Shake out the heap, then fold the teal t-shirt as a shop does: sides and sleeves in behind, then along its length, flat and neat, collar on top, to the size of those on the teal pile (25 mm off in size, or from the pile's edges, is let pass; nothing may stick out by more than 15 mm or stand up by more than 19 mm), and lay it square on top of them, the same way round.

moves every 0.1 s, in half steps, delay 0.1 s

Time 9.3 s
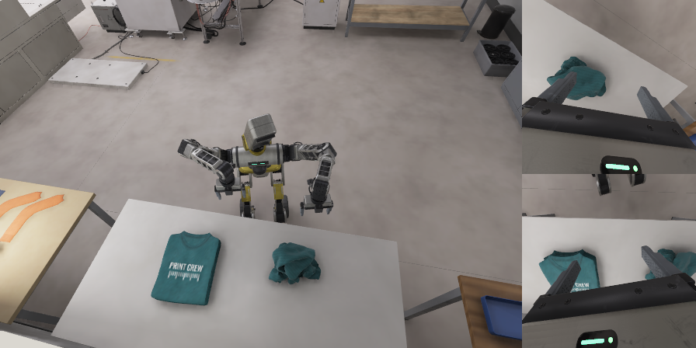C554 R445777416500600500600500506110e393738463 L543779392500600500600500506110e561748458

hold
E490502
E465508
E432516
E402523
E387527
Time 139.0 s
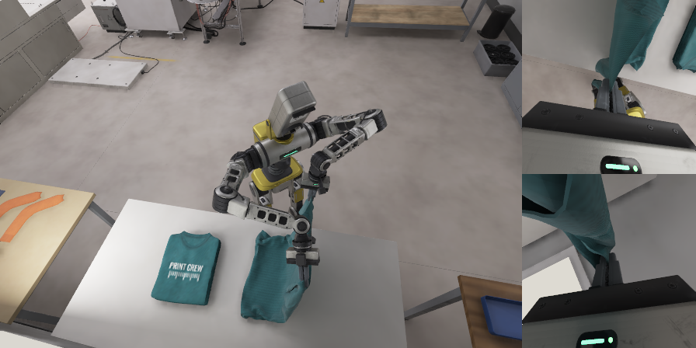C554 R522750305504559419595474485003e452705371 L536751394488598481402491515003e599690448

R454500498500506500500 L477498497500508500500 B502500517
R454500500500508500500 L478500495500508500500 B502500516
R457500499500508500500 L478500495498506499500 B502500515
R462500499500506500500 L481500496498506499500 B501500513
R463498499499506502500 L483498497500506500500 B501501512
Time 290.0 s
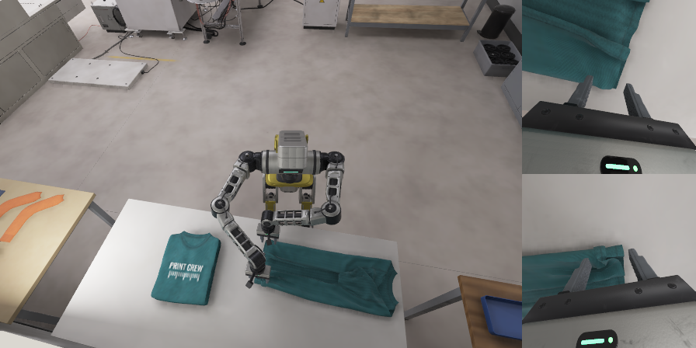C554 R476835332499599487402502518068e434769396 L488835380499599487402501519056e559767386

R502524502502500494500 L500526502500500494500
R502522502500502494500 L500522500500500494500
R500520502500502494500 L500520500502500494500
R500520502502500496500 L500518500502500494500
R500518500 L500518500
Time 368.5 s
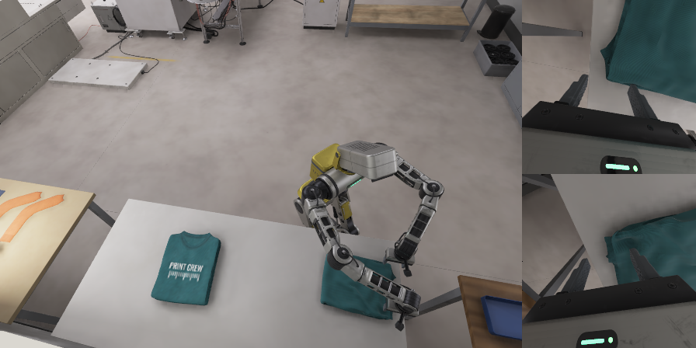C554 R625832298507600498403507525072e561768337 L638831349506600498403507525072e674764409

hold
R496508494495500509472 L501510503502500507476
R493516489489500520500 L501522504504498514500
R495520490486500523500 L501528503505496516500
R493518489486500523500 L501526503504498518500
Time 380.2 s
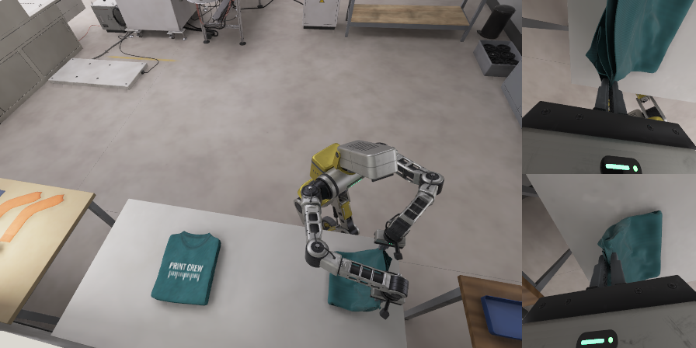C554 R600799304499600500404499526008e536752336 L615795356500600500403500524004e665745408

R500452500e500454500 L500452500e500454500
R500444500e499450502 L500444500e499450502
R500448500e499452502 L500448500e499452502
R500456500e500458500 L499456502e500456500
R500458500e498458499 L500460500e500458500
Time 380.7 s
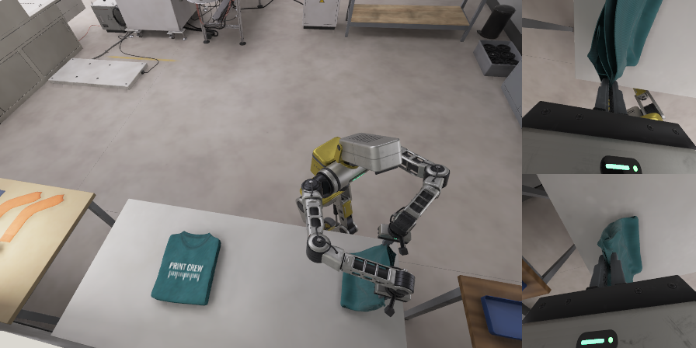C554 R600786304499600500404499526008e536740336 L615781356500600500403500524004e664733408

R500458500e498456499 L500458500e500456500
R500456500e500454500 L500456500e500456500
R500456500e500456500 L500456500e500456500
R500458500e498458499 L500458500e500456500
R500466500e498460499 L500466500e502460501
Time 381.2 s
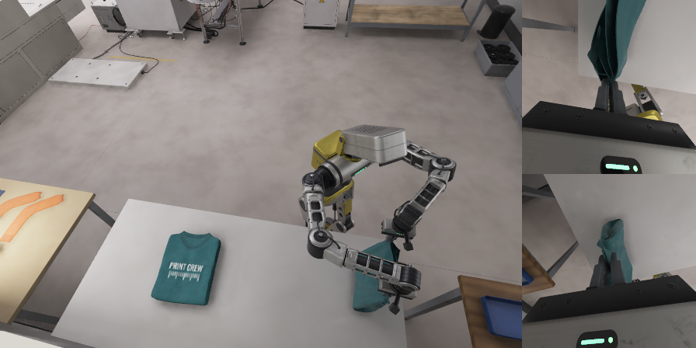C554 R600774304499600500404499526008e536728336 L615769356500600500403500524004e664721408

R500480500e498474499 L500480500e502474501
L500494500
hold
hold
hold
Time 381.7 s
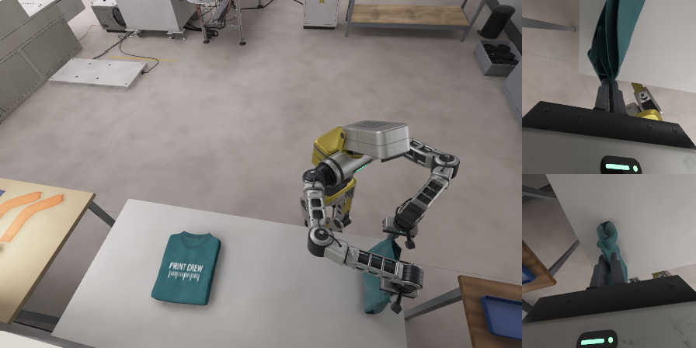C554 R600771304499600500404499527008e536722336 L615766356500600500403500524004e665715408

hold
hold
hold
R504496506499504497500 L511496504499504497500
R509494510497508495500 L521492507499506497500
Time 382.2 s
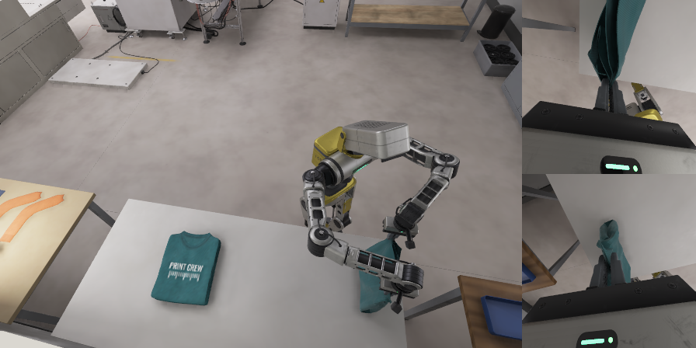C554 R600770304500600500404500527008e536722336 L615766356500600500403500524004e665715408

R515492513497510495500 L528490510497508497500
R516490516497510495500 L532490511497510495500
R517490518497510495500 L537488510497512495500
R517490518496512494500 L539488511496512492500
R518488521496514494500 L542488512496514492500
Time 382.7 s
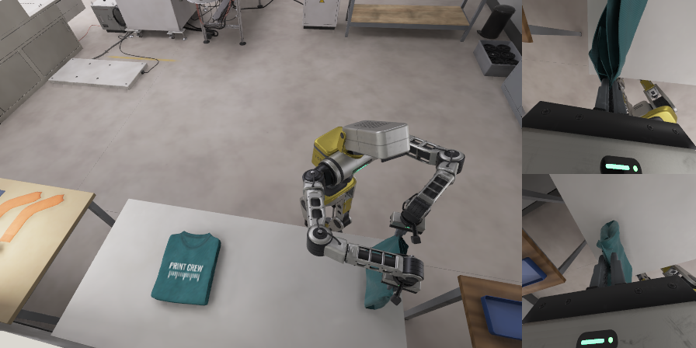C554 R604768308504600497407505536008e535721336 L624763358504600497406505533004e670714412

R520486523496516492500 L544486513496514492500
R521486524496516492500 L547484511496514492500
R521488524496514492500 L547486511496516492500
R523488525496514492500 L547486511496516492500
R525488525496516492500 L549484512496516492500
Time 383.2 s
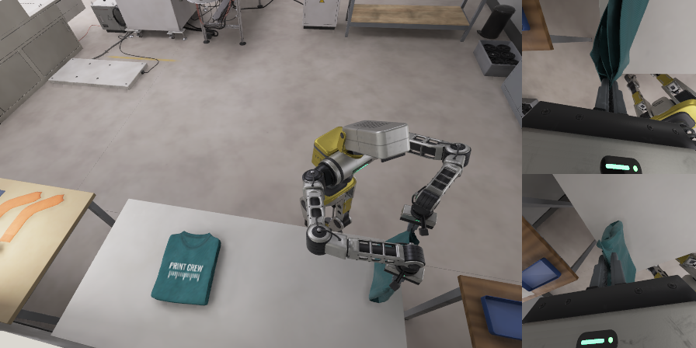C554 R611765315511599492414513549008e535719337 L637759362511599492413513547004e679711420

R525486527494516492500 L549484512496516492500
R525486527494516492500 L547486511496516492500
R525486527496516494500 L547486511494516492500
R525486527496516494500 L545486511494516492500
R523486527496514492500 L546486509496514492500
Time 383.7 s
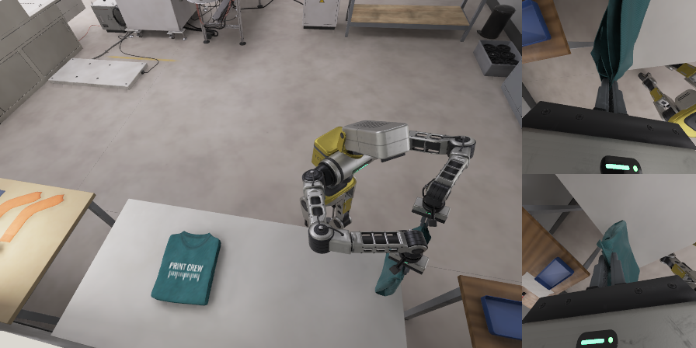C554 R617761322515598486423521560008e537717337 L649756365516598486421521557004e686711427

R521488526496514492500 L544486508496514492500
R521490524496514494500 L539486509496514494500
R521490524496514494500e515482505 L537488508496512494500
R520490522497512495500 L534490507497512495500
R516490520497510495500 L530490506497512495500
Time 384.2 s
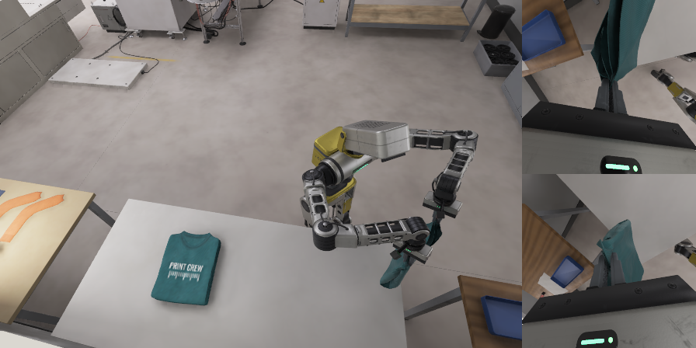C554 R623758329519596479433528569008e541713339 L661752368519596480431528566004e692711436

R515492518497510495500 L526490504497510495500
R514492515497508495500 L524492504497506495500
L514496503499504497500
hold
hold
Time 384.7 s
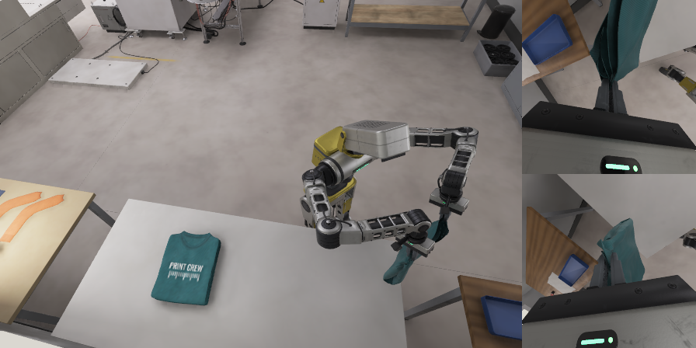C554 R626757333521595477438531572008e543712339 L666751368521595477435531570004e694711439

hold
hold
E500499
E513489
E536471
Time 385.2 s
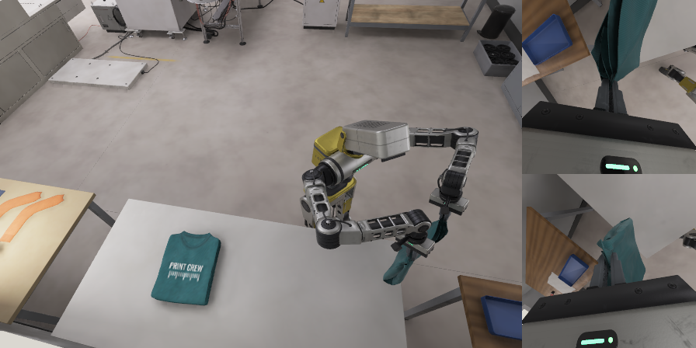C554 R626757332521595477438531572008e542712339 L666751368521595478435531570004e694711439

E557455
E559452
E541467
hold
hold
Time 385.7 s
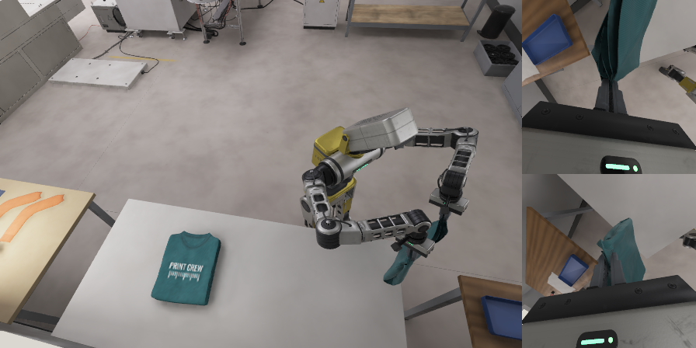C554 R626757332521595477438531572008e542712339 L666751368521595478435531570004e694711439

hold
hold
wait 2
R502490501 L500492500
R502482501 L500484500
R499476502 L499478502
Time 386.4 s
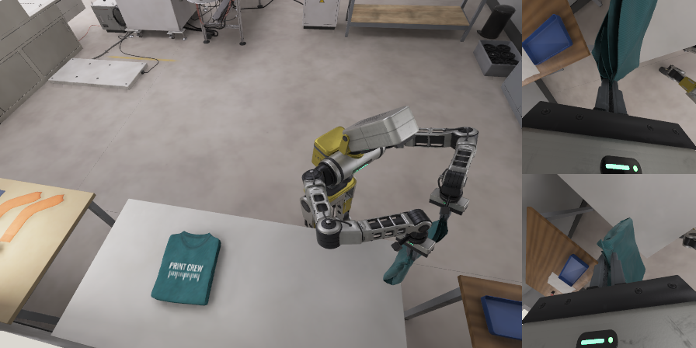C554 R626755332521595477438531572008e543711339 L666749368521595478435531570004e694711439

R499474502 L499476502
R500474500 L500478500
R500480500 L500482500
R500488500 L500490500
hold
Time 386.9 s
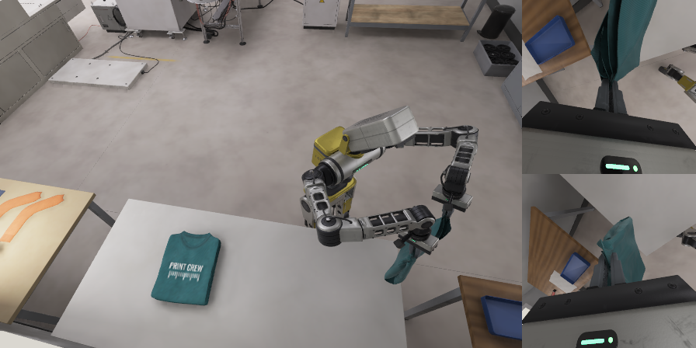C554 R626749333521595477438531572008e543709340 L665744368521595478435531570004e693708439

hold
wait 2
B499500503
B496500512
B492500523
R501498503 L502498504 B488500534
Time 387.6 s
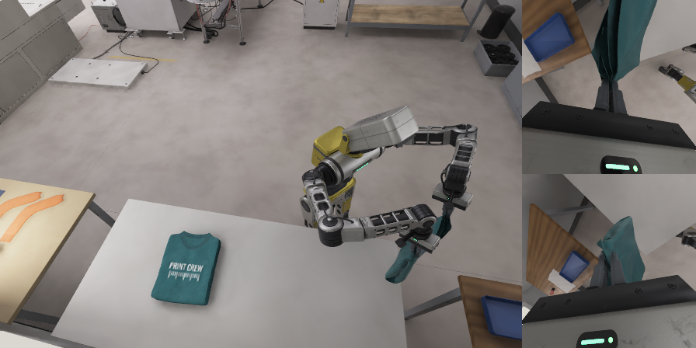C554 R628750334521595477436531571008e544709340 L667745371522595478434531568004e693708441

R502498504 B485499545
B482499554
B480499562
B477499569
L500500503 B475498574
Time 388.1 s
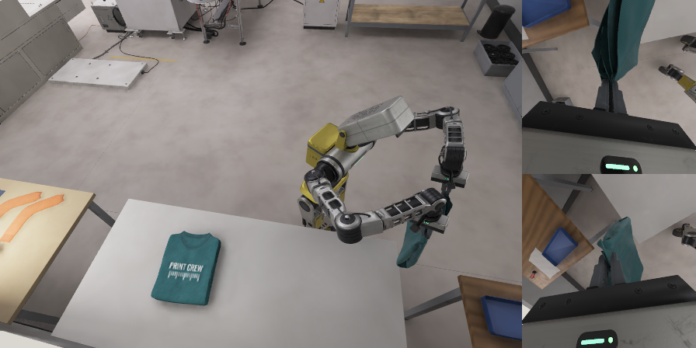C554 R644750353525595482424531557008e559709343 L675744397525595483422531554004e687709468

B474498577
B474498578
R500500500 B474498578
L500498500500498500500 B475498576
L500498500 B477498572
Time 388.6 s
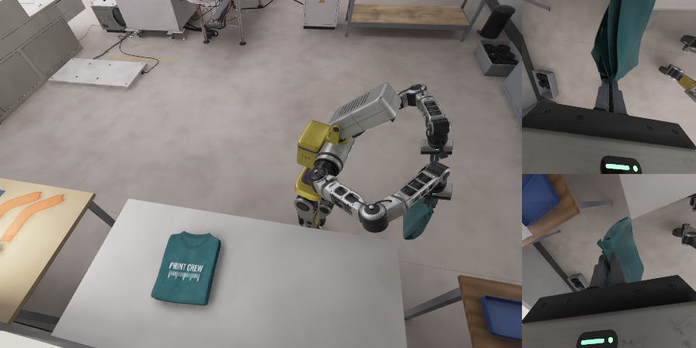C554 R659750387529595490411531533008e582709352 L676745438529595490409531529004e668709509

B478499566
B480499560
B483499552
L499500498 B486499542
B490500531
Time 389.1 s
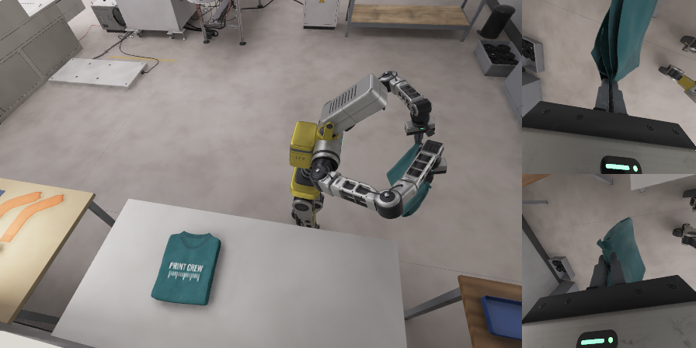C554 R664749415531595497406531511008e598709364 L670744468531595497405531507004e644709537

R499500496 B494500520
L502500498500500500500 B497500509
B495500501
B489500499
B479500500
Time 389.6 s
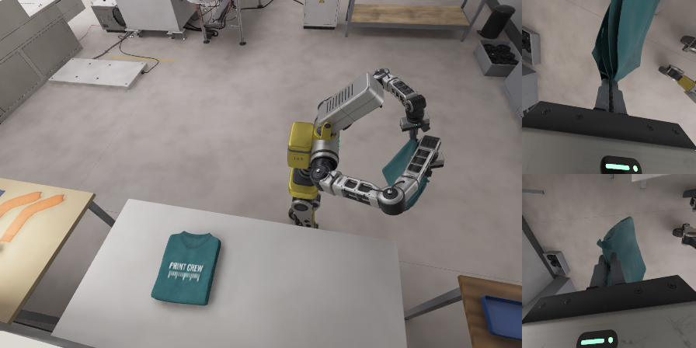C554 R663750421531595498405531507008e599709368 L666745474531595499405531503004e635709544

B470500500
B461500500
B454500500
B448500500
B442500500
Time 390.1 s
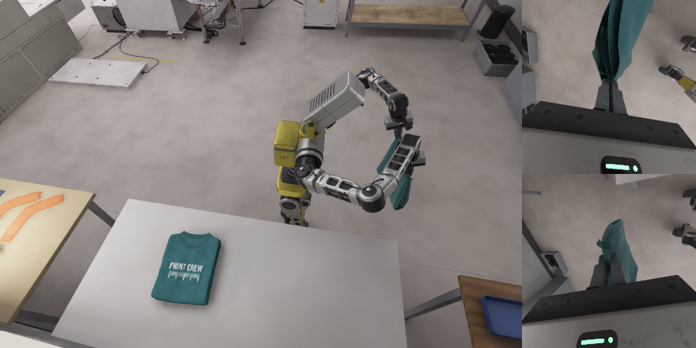C554 R645750424531595498405531507008e584709371 L647745478531595499405531503004e619709547

B437500500
B434500500
B432500500
B431500501
B431500501
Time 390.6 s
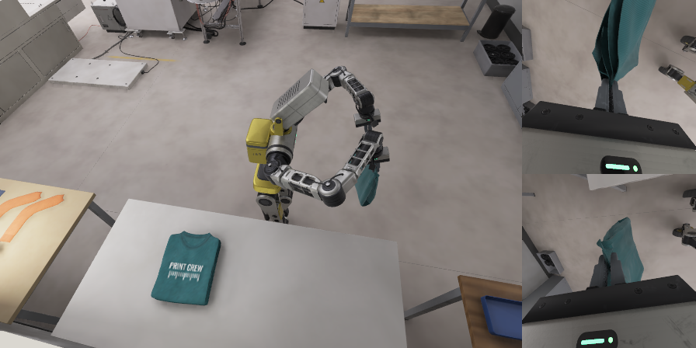C554 R610750431531595498405531507008e550709377 L613744485531595499405531503004e585709553

B432500500
B434500500
B438500500
B442500500
R502500500498500500500 B448500500
